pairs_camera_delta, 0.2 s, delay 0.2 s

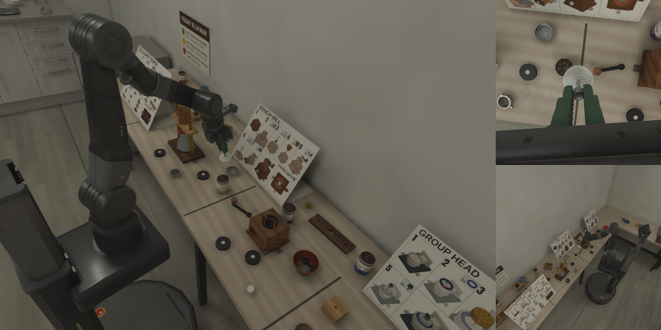R -93 -62 1161, 15 60 78, 70 49 -51, 12. Base. Camera 982, 7 -77 -64

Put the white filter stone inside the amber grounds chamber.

position x=-76 y=-58 z=+39 rotation rx=+1.2 ry=-7.7 rz=-4.4 grip=-12
